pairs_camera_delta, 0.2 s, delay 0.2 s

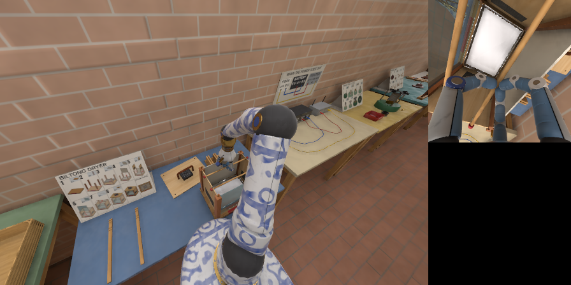R 71 140 822, 2 74 67, -44 -60 67, 3, tips 0 -14 132, 6 4 132, -6 5 132. Base. Camera 1617, 0 -74 -67

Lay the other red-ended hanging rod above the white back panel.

position x=+0 y=+3 z=+2 grip=-3 thumb thumb_x=+0 thumb_y=+5 thumb_z=-3 index index_x=-6 index_y=-4 index_z=-5 middle middle_x=+6 middle_y=-4 middle_z=-5 | base forward=+0 left=+0 turn_left=+0.0
